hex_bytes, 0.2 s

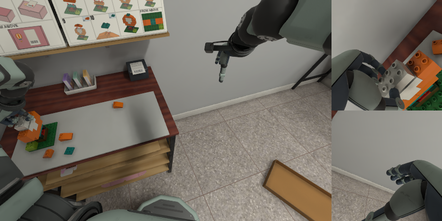R 184 294 400, 0 100 0, 14 0 99, 81, tips 13 -10 103, 18 89 104, 3 90 105, -11 90 102. L -561 467 299, 0 100 1, 95 0 31, 16, tips 14 -19 91, 14 -58 92, 5 -38 53, -9 -36 46. Base. Camera 1398, 0 79 61, 100 0 0

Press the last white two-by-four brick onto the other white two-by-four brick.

8008008008008008000008008008008008008008008008008008008008017FE837800800800FC8800800800800800800800800800800800800800800800
